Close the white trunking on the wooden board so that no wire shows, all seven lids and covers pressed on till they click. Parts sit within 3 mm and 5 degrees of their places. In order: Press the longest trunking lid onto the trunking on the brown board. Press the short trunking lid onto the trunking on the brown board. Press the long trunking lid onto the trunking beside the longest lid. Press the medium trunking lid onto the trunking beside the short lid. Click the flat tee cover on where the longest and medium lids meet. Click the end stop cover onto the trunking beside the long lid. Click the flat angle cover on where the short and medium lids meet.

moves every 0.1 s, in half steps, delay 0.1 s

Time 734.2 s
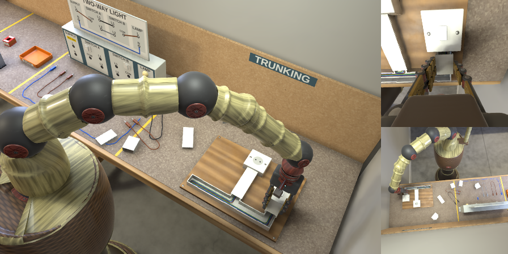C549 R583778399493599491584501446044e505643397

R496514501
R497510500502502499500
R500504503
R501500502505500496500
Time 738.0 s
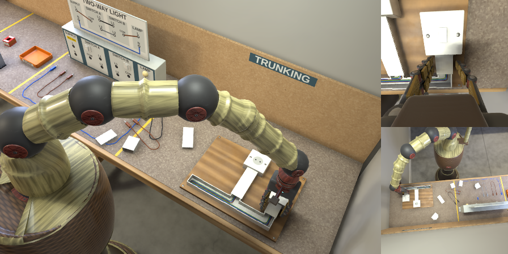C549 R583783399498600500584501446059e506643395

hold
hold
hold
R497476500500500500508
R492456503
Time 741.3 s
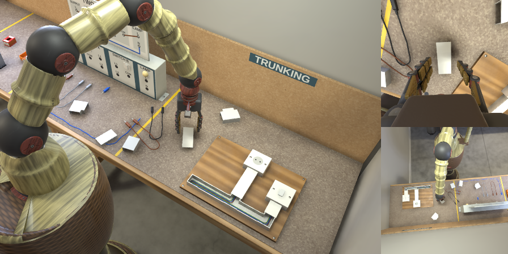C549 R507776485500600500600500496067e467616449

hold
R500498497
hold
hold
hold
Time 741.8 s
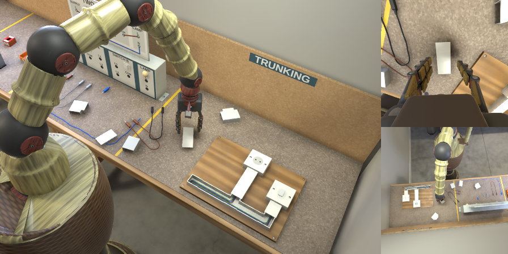C549 R507776485500600500600500496067e467617449

R496518498500500500488
R493540498
R492552496
R499544498502500499500
R499530498
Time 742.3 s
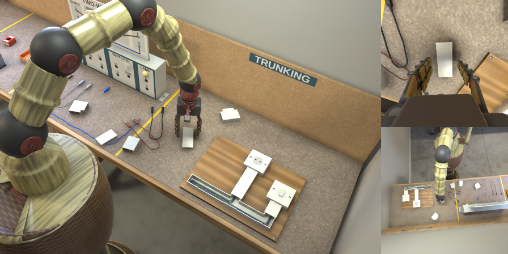C549 R507783485500600499600500496067e469622451

R499518498
R499506498
hold
hold
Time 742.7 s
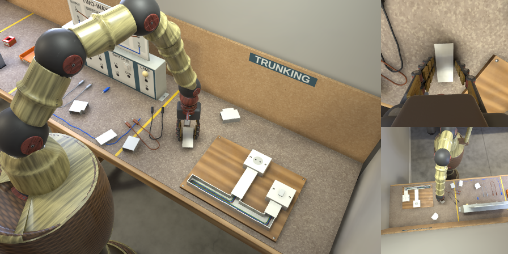C549 R507788485500600500600500496055e470626452

R499496498500500500460
R499496498500500500460
R499496498500500500460
hold
R499496498500500500460
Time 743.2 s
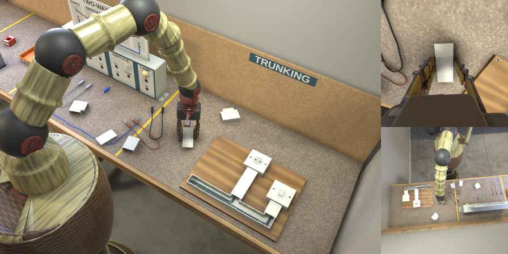C549 R507788485500600500600500496050e470626452

R499496498500500500490
R499498498502500499490
R499498498502500499490
hold
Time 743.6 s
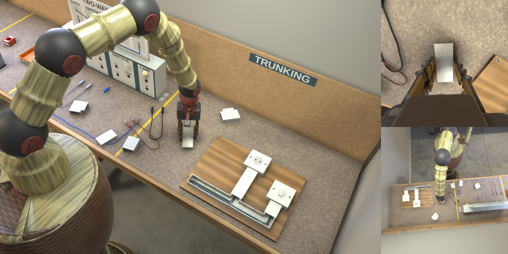C549 R507788485500600500600500496044e470626452

hold
hold
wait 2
R499478498
R501456494500498500500
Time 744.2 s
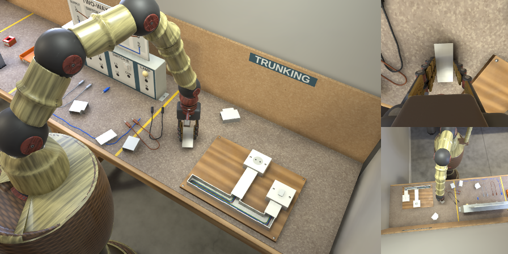C549 R507788485500600500600500496044e470626452

R507422477500490500500
R513406452498478501500
R525408422497464500500
R536430396497454500500
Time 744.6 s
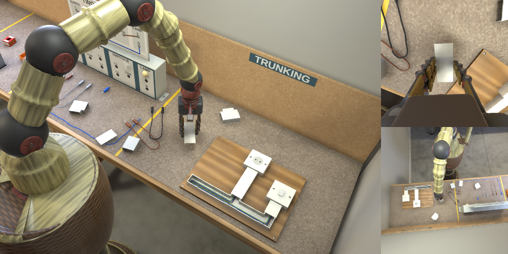C549 R509773479500600500600500506044e468615446

R542458378497448500500
R546476373496444498500
R545490372493440498500
R543496370495438496500
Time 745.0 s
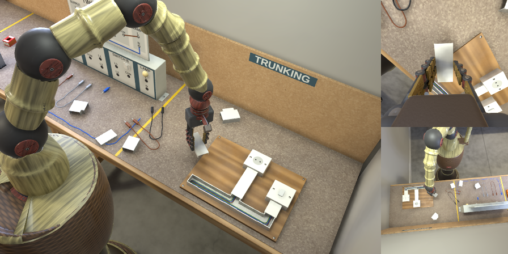C549 R516766459501600500593499536044e470606431

R543502370495440496500
R542508371496444498500
R541516377496452498500
R537528388498460497500
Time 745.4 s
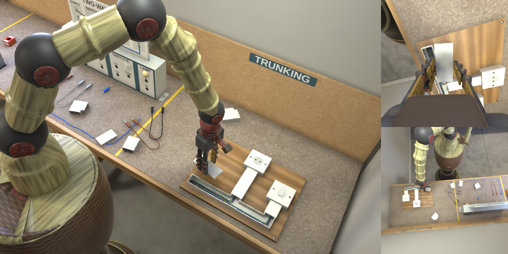C549 R526767431502600499568499573044e476605417

R525534422498472497500
R511534456498484497500
R503520485498492497500
hold
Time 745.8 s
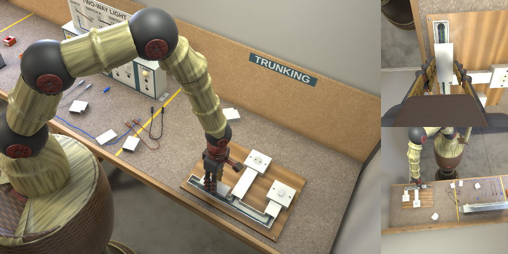C549 R530774417504600499555499584044e482609408

hold
hold
hold
hold
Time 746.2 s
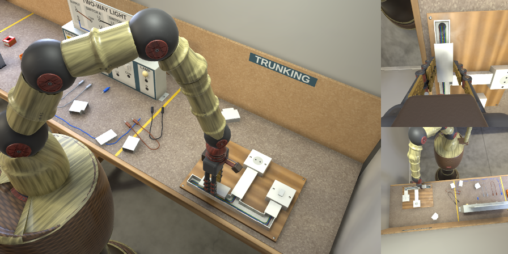C549 R530774417504600498554499584044e483610408

R496510498498500501500
R495522496497502502500
R493528498
R496524501
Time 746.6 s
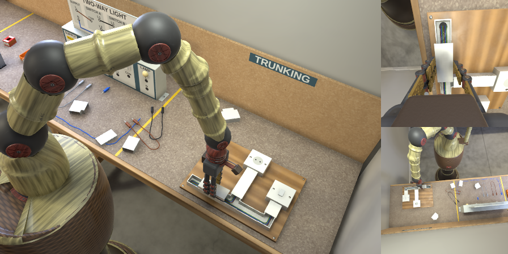C549 R530776417503600498554500584044e484612408

R496518501
R496512501
R496506501
R493502501501500502500
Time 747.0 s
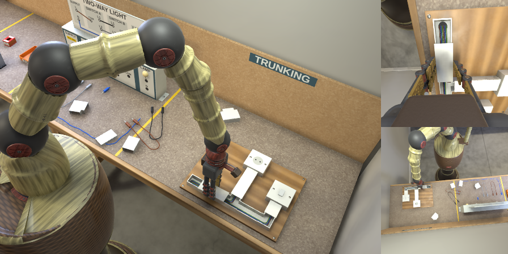C549 R530781417503600497555501584044e486616409

R494502499502500503500
R497504500505500506500
R497510500
R497514500502500503500
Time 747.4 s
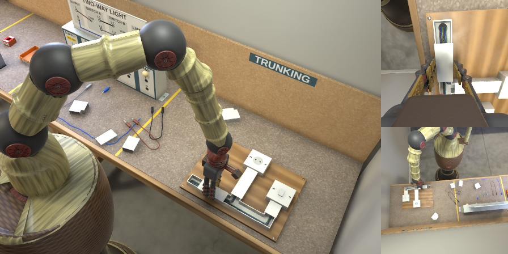C549 R530782417499600500555500584044e487617408

R496518498
R497522500
hold
hold
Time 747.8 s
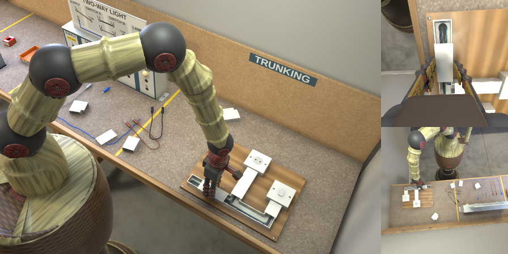C549 R530782417499600500554500584044e488618407

R496512498
R496502498
R496496498
R496492498
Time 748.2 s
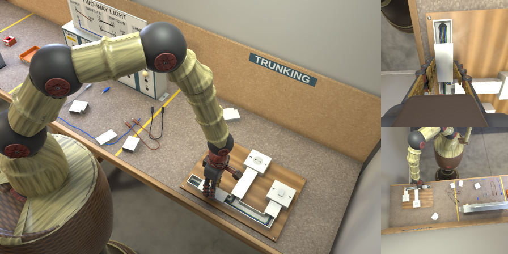C549 R530782417499600500554500584044e488618407

hold
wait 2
R497494500500500500515
R497496500
hold
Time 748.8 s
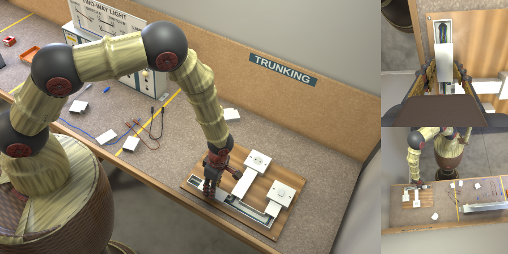C549 R530782417499600500554500584044e487617407

Re519504505
hold
R497498500
hold
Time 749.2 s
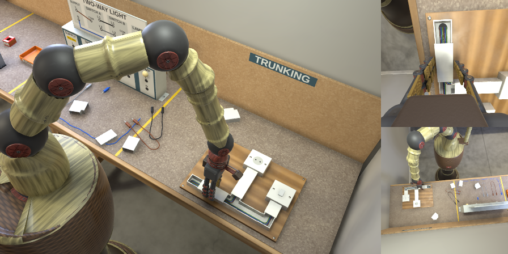C549 R530782417499600500554500584055e488617408

hold
hold
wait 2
R494496499
hold
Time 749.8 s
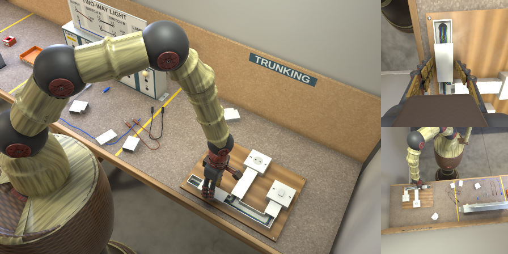C549 R530782417499600500554500584059e488617408

hold
hold
R497478500500500500508
R492458503
R471434518500508500500
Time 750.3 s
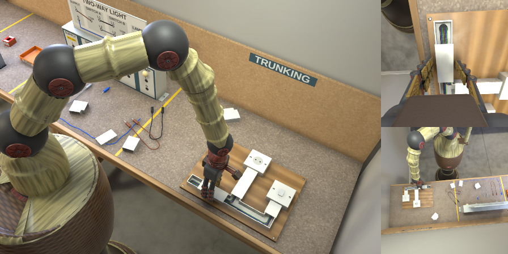C549 R529782417499600500554500584059e488616407

R439428535500518500500
R409440553500530500500
R392460563500538500500
R386480568501546502500
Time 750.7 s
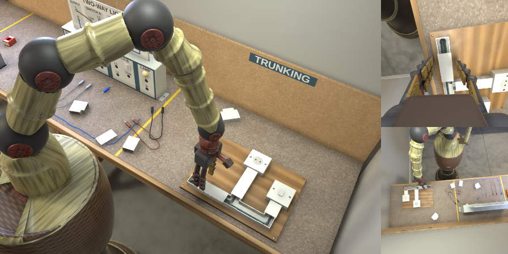C549 R519769423500600500563500577059e478604411

R387488570501552502500
R384496570501558502500
R383496568501560502500
R382498569501562502500
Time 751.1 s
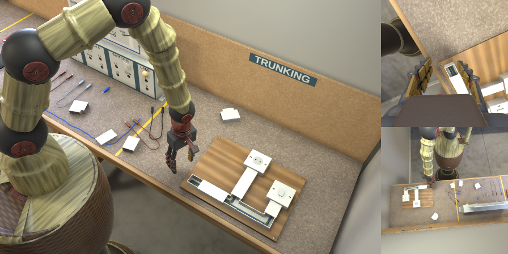C549 R500766435500600500583500555067e467598421

R382498569501564502500
R382500569502566503500
R382498569502566503500
R384498570503566500500
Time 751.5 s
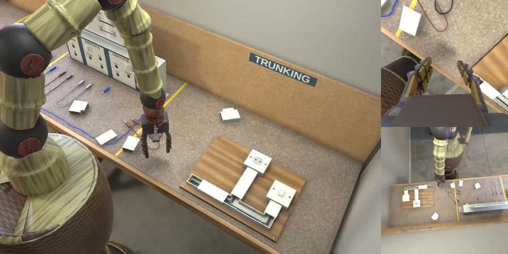C549 R474766451500600500600500510067e454596434

R384498570501564502500
R384500570502562503500
R384500570502560503500
R383504568501556502500
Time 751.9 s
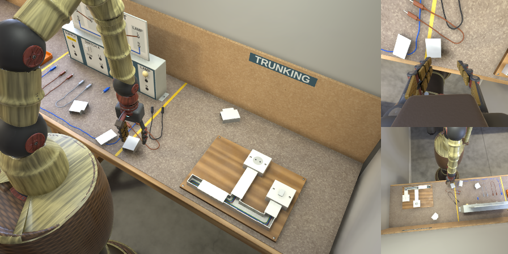C549 R452766465501600500594500466067e440594447

R386510568500552503500
R392522566500544503500
R403534558501538502500
R434540539501526502500
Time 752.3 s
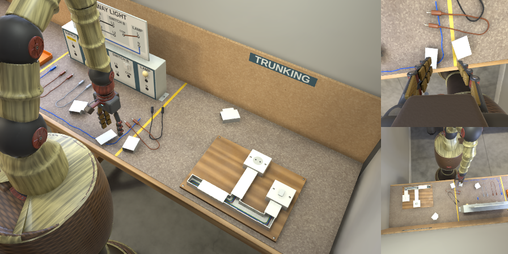C549 R429769478500600499576499435067e424597461

R465536520501516502500
R489522506
R498506501503502500500
hold
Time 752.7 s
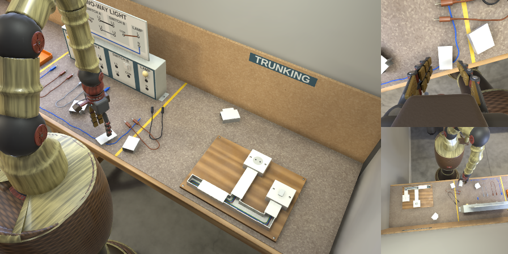C549 R420776483500600499567499426067e417603469

hold
hold
hold
hold
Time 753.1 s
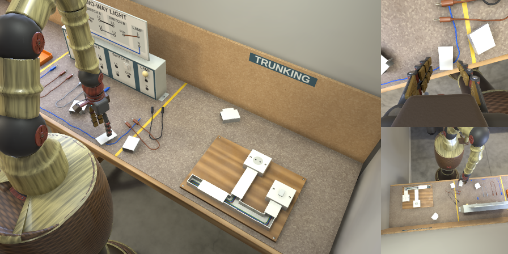C549 R420776484500600500567500426067e417603468

R505498496
hold
hold
hold
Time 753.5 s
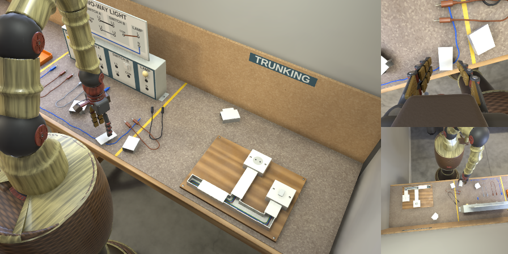C549 R421776484500600500567500426067e417603468

R501518494500502500488
R501538492
R503548490
R503542498
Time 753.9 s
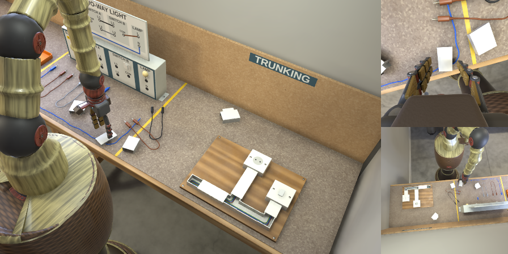C549 R421780483500600500566500425067e418607471

R500532497
R500520497
hold
hold
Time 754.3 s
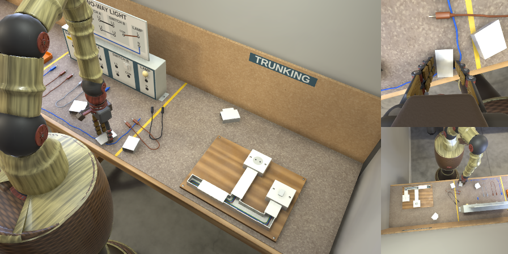C549 R421788483500600500566500425055e419614474

hold
R500498497500500500460
R500498497500500500460
R500498497500500500460e497506477
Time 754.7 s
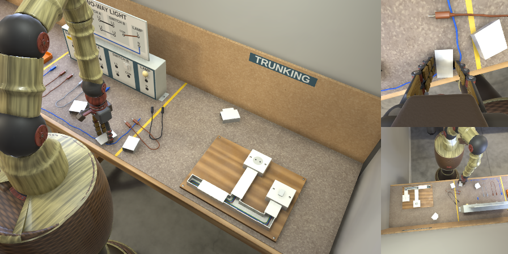C549 R421788483500600500566500425055e419614474

Re496504475
Re496504475
R500496497500500500460
R500498497500500500490
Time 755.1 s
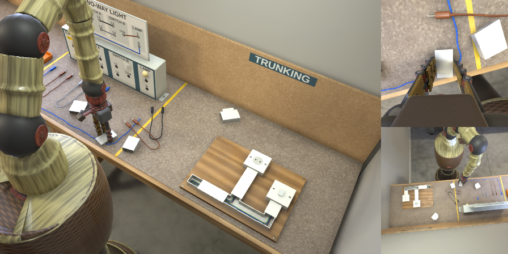C549 R421788483500600500566500425045e419614474

R500498497500500500490e494506476
R500498497500500500490e496506475
Re496506475
Re496506475
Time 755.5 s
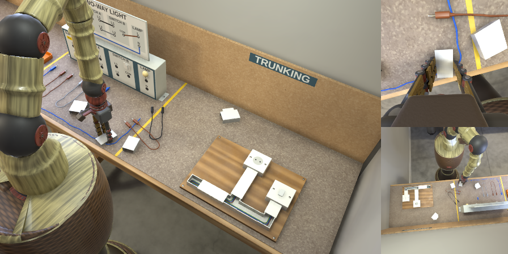C549 R421788483500600500566500425044e419614474

Re496506475
Re496506475
Re494506476
Re496506475
Re496506475
Re496506475
Re494506476
Re496506475
Re494506476
Re496506475
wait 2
R500478497
R504456495
R519422488501506502500
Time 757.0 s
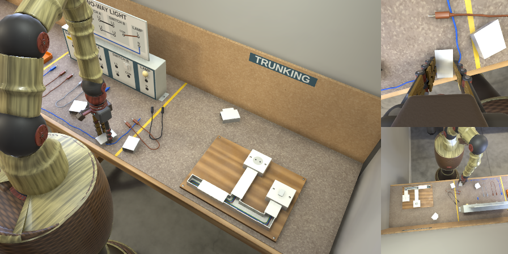C549 R421787483500600500566500425044e419614474

R538404473500512500500
R568406457500518500500
R591428442498520501500
R608454434498524501500
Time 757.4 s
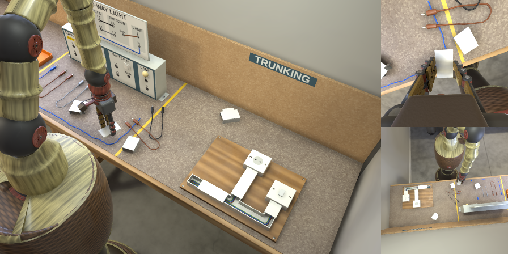C549 R430769477500600500559500420044e423598462

R614470429498526501500
R616486425497528500500
R616492425497530500500
R616498425497532500500
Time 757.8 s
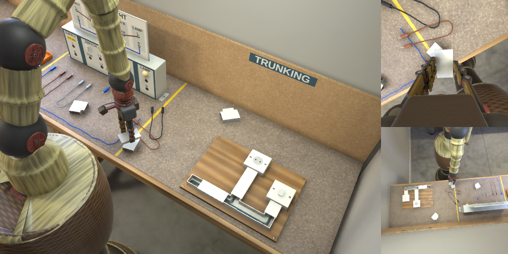C549 R452764464498600500544501410044e439592447

R618498426498534501500
R618498424498534501500
R618498424499534498500
R617500422497536500500
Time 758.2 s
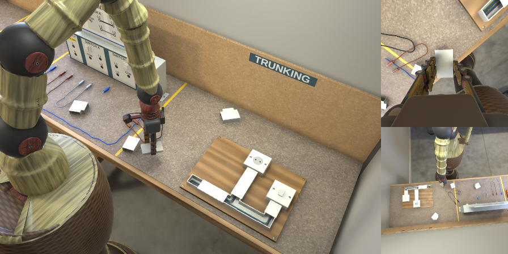C549 R472763452496600500525501403044e455593435

R616500425497536500500
R616498428497536500500
R615498426497536500500
R615498426499536498500
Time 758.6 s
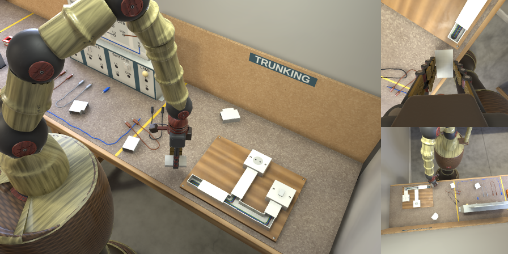C549 R498764436495600501498501400044e467595422

R615500426499534498500
R613498427499534498500
R614498429498532501500
R614498429498532501500
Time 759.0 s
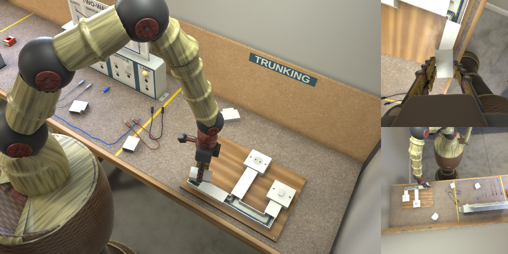C549 R518764423495600502477501403044e478600410

R616500428500530500500
R613504427499528498500
R610510430499524498500
R604522435499522498500
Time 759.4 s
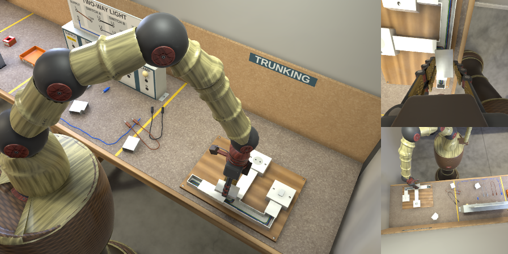C549 R544765407494600503456500410044e487607399

R593534440499518498500
R562540459499514498500
R531536478
R508520494500504497500
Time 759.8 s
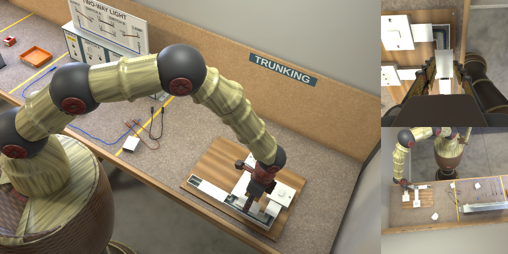C549 R560771398493600504446499416044e497620392

hold
hold
hold
hold
